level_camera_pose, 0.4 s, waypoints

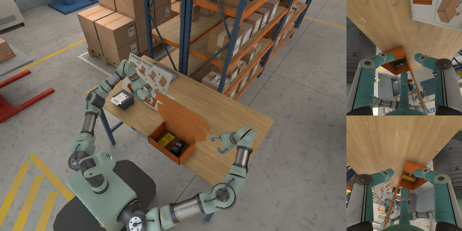R 259 943 601, -31 87 39, -79 -1 -62, 51, tips 0 -34 147, 29 17 146, -29 17 146. L -160 944 942, 44 87 -23, 45 0 89, 51, tips 0 34 147, 29 -17 147, -29 -17 146. Base. Camera 1952, 1 76 64, 100 -1 0
R565736400469587539421499438051t500500500i500500500m500500500 L460736485544587477545500589051t500500500i500500500m500500500 B500500500

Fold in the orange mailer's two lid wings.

R546736415469587539421499439051t500500499 L479736470545586476545501589052m499500500
